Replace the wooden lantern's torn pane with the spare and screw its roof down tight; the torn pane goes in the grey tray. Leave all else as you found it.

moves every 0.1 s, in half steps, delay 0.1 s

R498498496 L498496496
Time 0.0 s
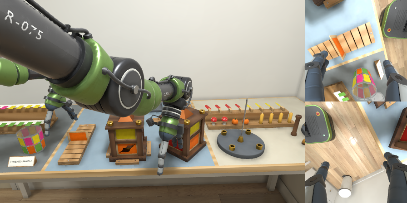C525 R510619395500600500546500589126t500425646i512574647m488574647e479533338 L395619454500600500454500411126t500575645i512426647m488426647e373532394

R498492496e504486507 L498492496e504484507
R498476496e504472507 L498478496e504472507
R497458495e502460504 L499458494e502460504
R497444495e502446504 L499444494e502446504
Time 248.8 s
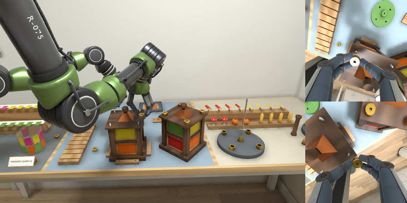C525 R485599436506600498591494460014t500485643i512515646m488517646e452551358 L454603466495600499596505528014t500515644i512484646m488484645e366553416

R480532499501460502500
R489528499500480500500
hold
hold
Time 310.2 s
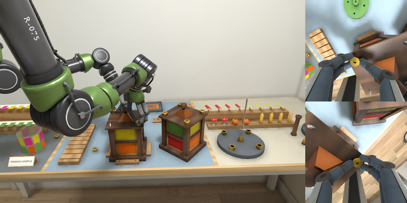C525 R481609440506600494569491428013t500486642i512516645m488516645e448552355 L454609468492600505586509449013t500515643i512485646m488484646e373552423

R500502497502554499500 L496500498500558500500
R500502497502554499500 L496500498500558500500
R500502497500554500500 L496500498500558500500
R500502497500554500500 L496500498500558500500
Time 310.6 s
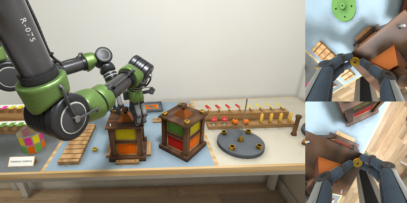C525 R481609440504600493546491412013t500486642i512516645m488516645e446553352 L454609467494600507566509425013t500515643i512485646m488484646e376551425

R500502497500554500500 L496500498500556500500
R500502497500554500500 L496500498500556500500
R499502496500554500500 L494500500500556500500
R499502496500554500500 L494500500498550501500
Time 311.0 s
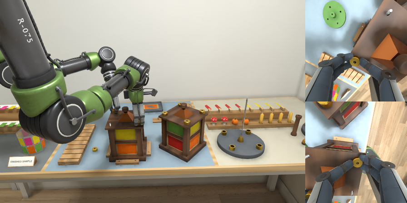C525 R481609440502600492519492402013t500486642i512516645m488516645e445553350 L453609467497600508540509409013t500515643i512485646m488484646e379549427

R500502494499554498500t500527485m500475488 L497500500498534501500
R500502494499548498500 L497500500
hold
R499502496500518500500
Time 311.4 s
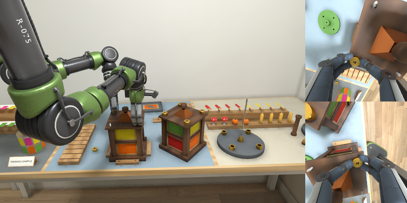C525 R482609440499600491491491401013t500485642i512516645m488516645e444554349 L453609467498600508520508402013t500515643i512485646m488484646e381548429

hold
hold
hold
hold
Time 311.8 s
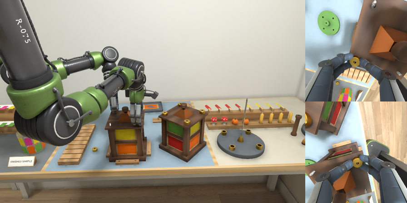C525 R482609440498600492483492402013t500485642i512516645m488516645e444554348 L453609467498600508519508402013t500515643i512485646m488484646e381548429

R499500496502500499500t500516493i500485494m500486494 L497500500497500500500t500482492i500517493m500515494
R499500496504498499500t500502500i500498500m500498500 L497498500496498498500t500498500i500502500m500502500
R499498496506498498500t500499500i500501500m500501500 L497496500494498500500t500501500i500499500m500499500
R499496496504496499500t500498500i500503500m500502500 L497496500496496498500t500502500i500498500m500497500
R499496496504488499500t500498500i500503500m500503500 L497494500497488500500t500502499i500497499m500497499
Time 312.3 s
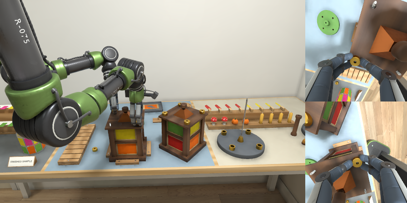C525 R482609440499600494484493402017t500483643i512517646m488517645e443554347 L453609467498600506520507402017t500517644i512483647m488483646e381548429

R499494498503474500500 L497494497497474500500t500504500i500494500m500495500
R499496498503438500500t500499499 L500494497499438498500t500506500i500493500m500495500
R497496500503400500500 L500496497499404498500t500505501i500496500m500496501
R494498500503372500500 L502498499499376498500i500498500
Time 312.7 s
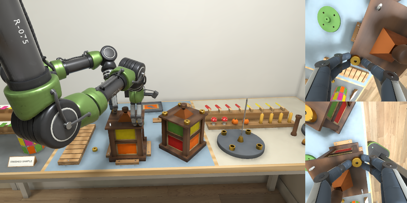C525 R482608439500600495497495400022t500481643i512520646m488520646e443554347 L453608468498600505533505406026t500522644i512478646m488479646e380549428

R493496501501358502500 L502498499499364498500
R493496501501352502500t500501500 L503498500500360497500
R496496501501350502500 L503498500500358497500
R497498497501350502500t500499501i500502500m500502500 L501498502502358499500
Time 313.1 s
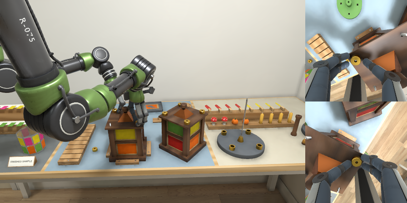C525 R481608439504600496563494423022t500480642i512520646m488520646e448553353 L453608468495600502586505448031t500525645i512476646m488477647e372552423

R498500494500358500500t500497502i500503500 L500500503502364499500
R498500494498396501500t500496503i500503501m500503501 L501500502502400499500
Rt500496502
Rm500502501
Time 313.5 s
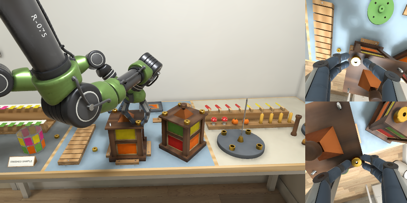C525 R481608439506600500600494492028t500477645i512523646m488522646e453550362 L453609468494600498597506522031t500525645i512476646m488477647e367553417

Ri500501500
Rt500499500
hold
Rt500504500i500496500m500496500 Lt500497500i500503500m500504500
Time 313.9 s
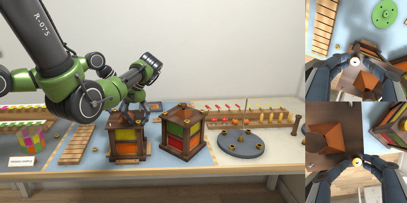C525 R481608439505600500600495498031t500475645i512524647m488523647e453550363 L454608468495600499596505528031t500525645i512476646m488477647e367553417

Rt500511500i500488500m500489500 Lt500489500i500511500m500511500
R499500498t500509497i500493498m500493498 L500500497i500511500m500511500
R499502498502502499500t500502500i500498500m500498500 L500500497498502501500t500493498i500506499m500507498
R499502498502502496500t500508497i500493498m500493498 L500502497500502503500t500483491i500513494m500515493
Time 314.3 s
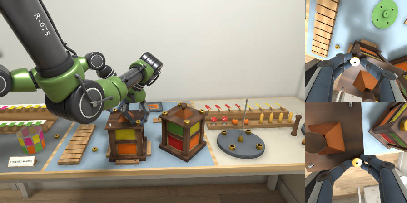C525 R481609439505600499600495498018t500482645i512518646m488517646e453550363 L454608468495600499596505528017t500517646i512483647m488483647e367553417

R499502498500502494500t500521491i500482494m500483494 L500504497498502504500t500471482i500523488m500525487
R499502498500502494500t500532481i500472487m500473487 L500502497500502506500t500469481i500525487m500526486
R499502498500506494500t500533480i500472486m500473487 L499500498498506504500t500469482i500526488m500527487
R499502498500510497500i500472486 L499500498500510503500t500470483
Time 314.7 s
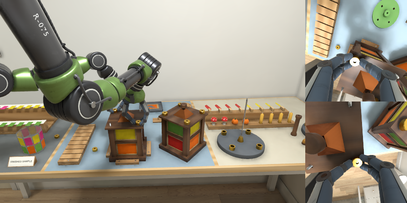C525 R481609439508600500600492497013t500485644i512516646m488515646e453550363 L454609468492600498596508527013t500515643i512484645m488484646e368553418

R499500498502518499500 L497500497498518501500
R500500497500528500500t500531482 L497500497500528500500t500475487i500522490m500523489
R500500497500536500500 L497500497500538500500t500478489i500519492m500521491
R500500497500542500500 L497500497500548500500t500475487i500522490m500523490
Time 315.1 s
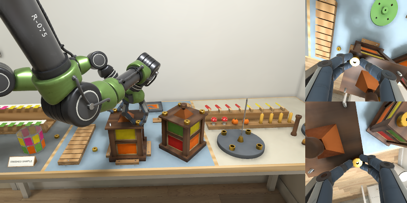C525 R481609439509600499599491487013t500485643i512516646m488515646e452550361 L454609468491600498598509516013t500515643i512484646m488485646e369553418

R499500498500546500500 L497500497500552500500t500472484i500525488m500526487
R500500497500548500500 L497500497500556500500t500470483i500526488m500527487
R500500497500550500500 L497500497500556500500
R500500497500550500500 L497500497500556500500
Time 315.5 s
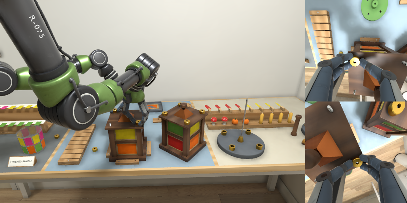C525 R481609439508600497593491464013t500485643i512516646m488515646e451551359 L454609468491600501599509489013t500515643i512484646m488485646e370552420

R502500499500550500500 L497500497500556500500i500526487
R502500499500546500500 L497500497500554500500
R500500497500534500500 L497500497500540500500
hold
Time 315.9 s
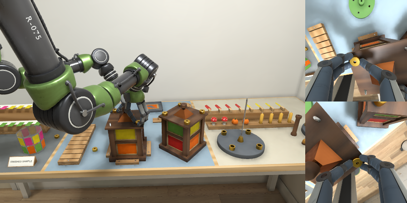C525 R481609439507600495581491441013t500485643i512516646m488515646e449552356 L454609468492600504591509460013t500515643i512484645m488485646e372552422

hold
hold
hold
hold
R500500497500506500500 L499500498500506500500
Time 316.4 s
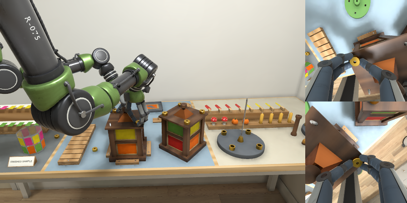C525 R481609439507600495577491437013t500485643i512516646m488515646e449552355 L454609468492600504589509455013t500515643i512484645m488485646e373552422

R500500497500514500500 L499500498500514500500
R500500497500526500500 L499500498500526500500
R500502497500540500500 L499500498499536498500
R500502497500550500500 L497500497499544498500
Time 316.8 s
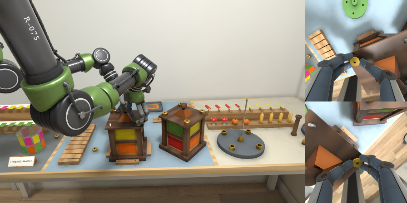C525 R481609439506600494572491431013t500485643i512516646m488515646e449552355 L454609468492600505585509448013t500515643i512484645m488485646e373551423

R500502497500556500500 L497500497500548500500
R500500497500550500500 L497500497500550500500
L497500497500550500500
L497500497500550500500
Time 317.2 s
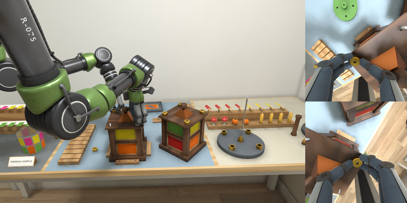C525 R481609440504600492551491415013t500485643i512516646m488515646e447553353 L454609468494600506569509428013t500515643i512484645m488485646e375551424

L497500497500550500500
Rt500530483m500473486 L497500497500542500500
L497500497500528500500
hold
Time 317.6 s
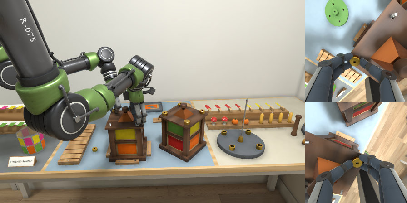C525 R481609440504600492548491413013t500485643i512515646m488515646e447553352 L453609467496600508550509414013t500515643i512484646m488485646e377550426

hold
hold
hold
R499500496504502502500t500524488i500479490m500479490 L499498498496500498500t500477489i500521491m500520491
R500498494507500502500t500508497i500492498m500492498 L497496500493500498500t500492497i500508498m500507498
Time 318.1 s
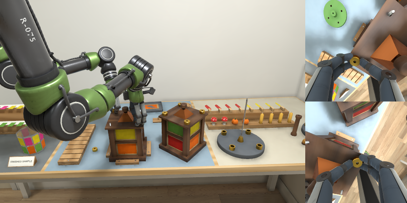C525 R481609440504600492548491413013t500485643i512515646m488515646e447553352 L453609467496600508546509412013t500515643i512484646m488485646e378550427

Rt500499500i500501500m500501500 Lt500501500i500499500m500499500
R499496496504500502500t500498500i500502500m500502500 L499496498496500498500t500502500i500498500m500498500
Rt500498500i500504500m500503500 L499496498t500502500i500497500m500497500
R499494498t500498500i500504500m500504500 L499494498t500503500i500497500m500496500
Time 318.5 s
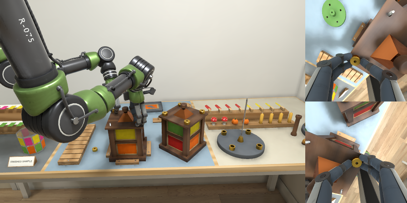C525 R481609439503600495548494413018t500482644i512517646m488517646e446553351 L453609467497600505547506412018t500518644i512482646m488484646e378550427

R500492500t500487500i500514500m500513500 L499490498t500514501i500487500m500485500
R500484500t500484500m500513500 L499486498i500487500m500484500
R499468498t500489501 L494472500t500510501i500491500m500489500
R494446500t500496501i500504500 L484458500500498500500m500496500
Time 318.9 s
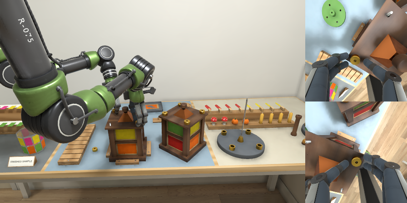C525 R481607439503600496548495412043t500468645i512530646m488529646e446553351 L453607467497600504547505412043t500530645i512470646m488470646e378550427

R474420504 L453454507500490500500
R451404511500498500500m500501500 L417460514500482500500
R419408520 L385476520500476500500t500501500
R393426527500496500500 L364492523500472500500
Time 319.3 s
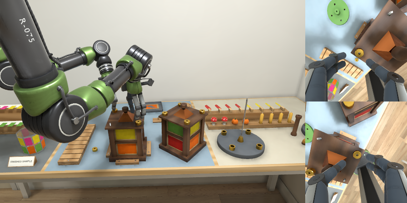C525 R479598440503600496548495412048t500467645i512532646m488531646e446553351 L448602469497600504550505414047t500532645i512468646m488468646e374551426

R373460531500494500500 L354508524500470500500
R366490534 L352518525500468500500
R366522534498494501500 L352528525501470502500
R372546532 L355534525501470502500
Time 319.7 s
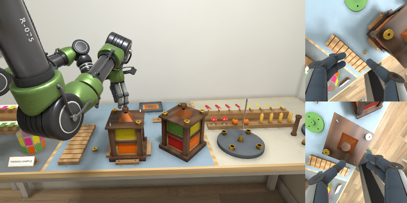C525 R461589445503600496550495414048t500467645i512532646m488532646e443553352 L426602473497600504563505423048t500533645i512468646m488468646e362554418

R382570529501496502500 L357542524501470502500
R392588525501496502500 L361550523501470502500
R408606522501496502500 L362560522501470502500
R421618519 L367568520501472502500
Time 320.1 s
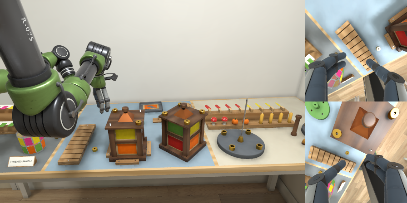C525 R442598450503600495552494415048t500467645i512532646m488532646e441553352 L403608477497600503575505434048t500533645i512468646m488468646e355554409

R435628514 L372580521501474502500
R448634511501498502500 L381590519501476502500
R461638507 L395604517501478502500
R471638504503498500500 L410614512500482503500
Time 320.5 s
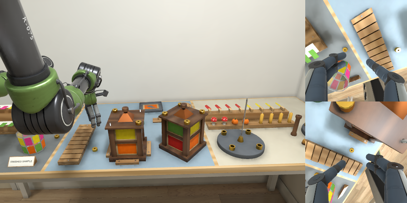C525 R429621454503600495554494416048t500467645i512532646m488532646e439552357 L381622481496600503585504447048t500533645i512468646m488468646e354554405

R482632500 L434618510500486503500
R489618499 L454616505501490502500
R495594497 L474596501
R497568497 L487572498
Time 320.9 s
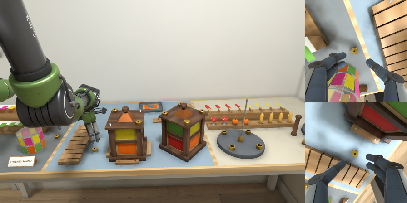C525 R426639454503600495554494416048t500467645i512532646m488532646e438551361 L371638483496600502589505454048t500533645i512468646m488468646e355554408

R500540497 L496542498
hold
R500506497500500500500
hold
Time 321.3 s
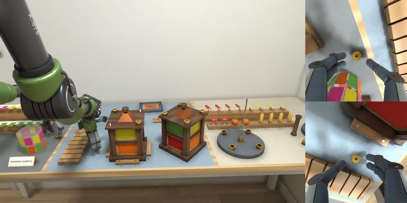C525 R426648454503600496554495416048t500467645i512532646m488532646e438550366 L369648483495600502589505455048t500533645i512468646m488468646e355554412

hold
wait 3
L502498496
R503498497 L503498497
hold
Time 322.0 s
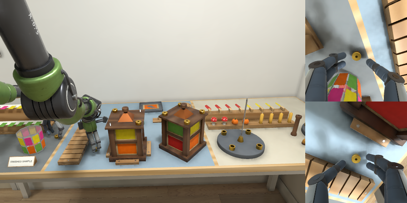C525 R426648454503600496554495416048t500467645i512532646m488532646e438550366 L369648483495600502589505455048t500533645i512468646m488468646e355554412

hold
hold
hold
R500510500t500508500i500492500m500492500 L503510500t500492500i500508500m500508500
R500520503t500512500i500488500m500489500 L505520503t500489500i500512500m500512500
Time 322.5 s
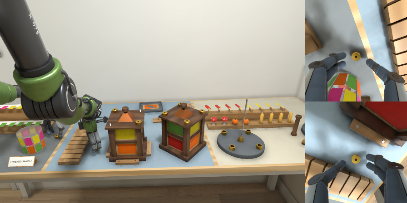C525 R426648454503600496554495416048t500467645i512532646m488532646e438550366 L369648483495600502589505455048t500533645i512468646m488468646e355554412

R500524503t500512500i500488500m500489500 L505524503t500489500i500512500m500512500
R501518502t500511500i500489500m500489500 L503518503t500489500i500511500m500512500
R502510499t500506498i500496499m500495499 Lt500494499i500504499m500504499
Rt500503500i500498500m500498500 L502504499t500499500i500502500m500502500
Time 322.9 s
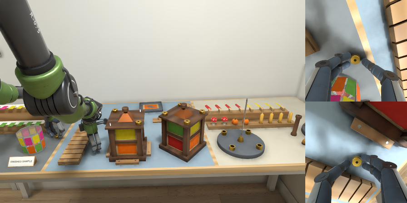C525 R426651455503600496554495416022t500480646i512519647m488520646e438549369 L370651484495600502589505455023t500520645i512481647m488481646e355554414

Rt500505498i500496499m500497499 Lt500496499i500504499m500503499
R500500497t500515494i500488496m500489496 Lt500486494i500512496m500511496
Rt500524489i500481493m500481493 Lt500477489i500519493m500519493
Rt500525487i500479491m500480492 Lt500476488i500520491m500520492
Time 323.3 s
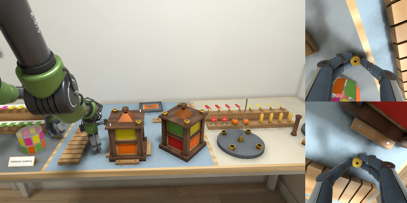C525 R426652455503600496554495416016t500483644i512517646m488517646e438549370 L370652484495600502589505455016t500517644i512483646m488484646e355554415

Rt500523488 Li500520491
hold
Rt500522489
hold
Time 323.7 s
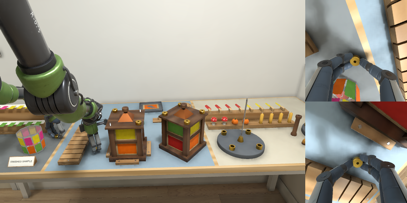C525 R426652455503600496554495416014t500485644i512517646m488516646e438549370 L370652484495600502589505455014t500515643i512484646m488485646e355554415

R500498497 L500496497
R500492497 L500492497
R500474497 L502474496
R500450497 L508454493
R500416497 L528434481500496500500
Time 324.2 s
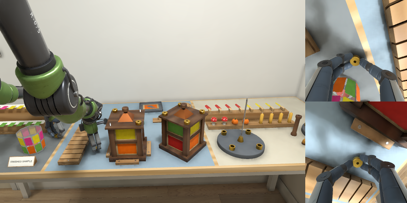C525 R426650455503600496554495416014t500485644i512517646m488516646e438549369 L370650484495600502589505455014t500515643i512484646m488485646e355554414

R499388496 L552420465500490500500
R502366496500508500500 L576414453500486500500
R506356498500518500500 L592416444500482500500
R517354498500524500500 L601420439500482500500
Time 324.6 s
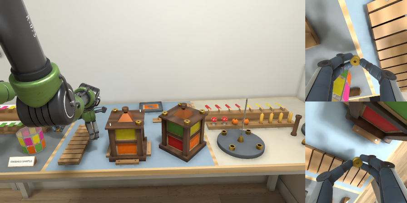C525 R426633455503600496553495415014t500485644i512517646m488516646e438551361 L379638480495600502591506459014t500515643i512484646m488485646e354554405

R528356502500526500500 L605424435499480498500
R546362508500516500500 L608426435499480498500
R563372509499504498500 L610428434500480497500
R583384513499484498500 L611430433500480497500
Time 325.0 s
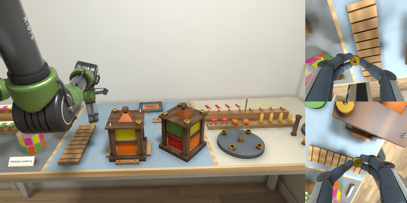C525 R431611456502600496543496410014t500485644i512517646m488516646e439553356 L395626470494600502595506469014t500515643i512484646m488485646e350553397

R598396515499466498500 L613432431500480497500t500478490
R614414518500448500500 L614434433499480498500
R623432520500432500500 L615436432499480498500
R627452522500418500500 L615438432499478498500
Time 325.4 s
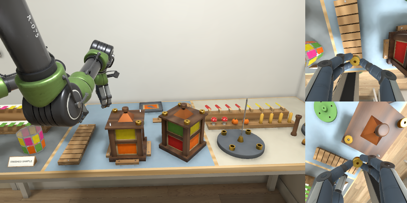C525 R447595459503600496559495419014t500485644i512517646m488516646e442551361 L413616460494600501598506480014t500515643i512484646m488485646e344553396

R625470522500410500500 L617440430500478497500
R618488520500406500500t500521490i500478490 L617444430500478497500
R608504518500404500500 L618446429500478497500
R595518515500402500500 L617452427499478498500
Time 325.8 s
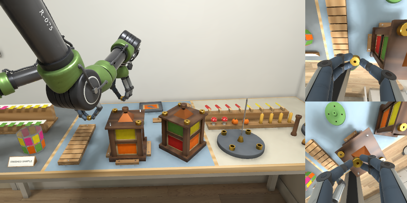C525 R466591462505600498589494455014t500485644i512516646m488516646e450547373 L431607450494600501599506491014t500515643i512484646m488485646e344553402

R583530513500402500500 L616458429499478498500
R564542510500404503500 L599474438499482498500
R548550506500412503500 L579490450499486498500
R527552503500432503500 L549508468
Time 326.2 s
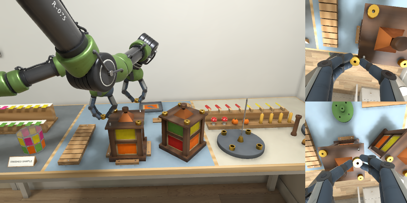C525 R480596465505600500600494506014t500485644i512516646m488516646e459540385 L449601439494600500600506502014t500515643i512484646m488485646e353554408

R513546499500454500500 L524520482
R503530497 L506518492t500479490i500520491m500520491
R499516498502488499500
hold
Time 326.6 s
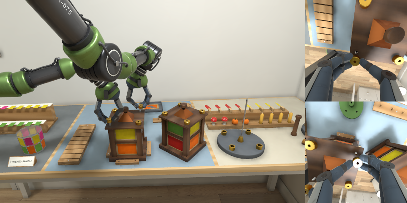C525 R482603465505600501595495531014t500485644i512516646m488516646e462535391 L454603436494600499600506505014t500515643i512484646m488485646e357554410

R499500498 L499500498500498500500
Rm500480491
hold
hold
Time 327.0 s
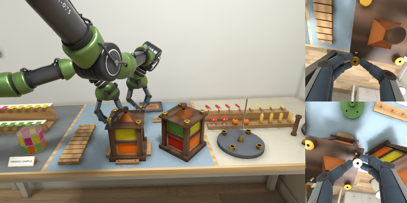C525 R482604465505600502594495532014t500485644i512516646m488516646e462535391 L454604436494600499600506506014t500516643i512484646m488485646e357554410

L499500498
R496500501499500498500 L500502500
R494502505499500496500 L501504504498500501500
R492502509 L501504510
R494502511499500496500 L499502511
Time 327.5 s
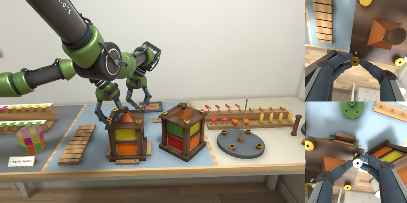C525 R482604466506600502594494532014t500485644i512516646m488516646e462534391 L454604437494600499600506506014t500516643i512484646m488485646e357554410

R495504510 L499502511
R495504507 L499504508
R497504505 L498506504
R497504503 L498506501
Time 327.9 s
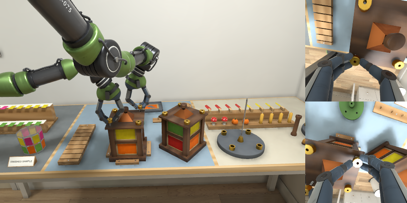C525 R481605467507600501594493533014t500485644i512516646m488516646e462533393 L454605439494600498600506506014t500516643i512484646m488485646e358554410

R497506500 L497508500
R499508498 L499508498
R499508496t500520491 L499508498
R500508497 L499508498
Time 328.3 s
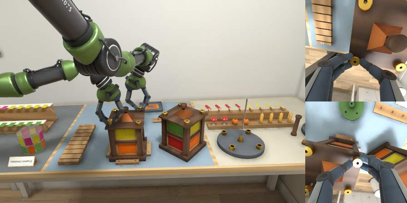C525 R481606468507600501594493532014t500485644i512516646m488516646e462532394 L454606439494600499600506506014t500515643i512484646m488485645e358554410

R500506497 L500508497
R499504498
L500502497
hold
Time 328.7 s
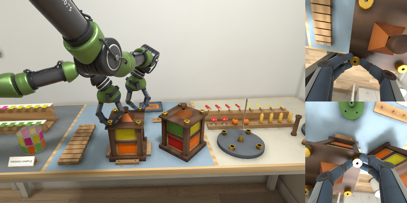C525 R481608468507600501594493532014t500485644i512516646m488516645e462532394 L454608439494600499600506506014t500516643i512484646m488485645e358554410

Lt500480491m500520490
hold
hold
R499498498501504502500t500519492i500480491m500482493 L500498497502504499500t500482493i500518493m500518492
R500498497501514504500t500517493i500482492m500484493 L502498499503514497500t500484494i500517494m500517493
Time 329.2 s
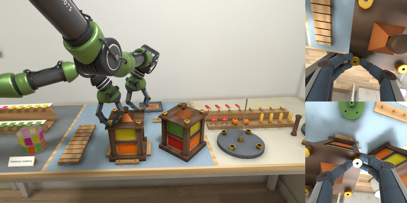C525 R481608468507600501594493533014t500485644i512516646m488516645e462532394 L454608439494600499600506506014t500516644i512484646m488485645e358554410

R500498497502536506500t500516494m500484494 L502500499502538496500t500485494i500516494m500516493
R499498498501568504500t500515494i500483493m500485494 L500500497502578496500i500515494m500515494
R497498500500596503500i500484493m500486494 L502500496500612497500t500486495
R497500500500614503500t500515495m500486495 L502500496500636497500i500514494m500514494
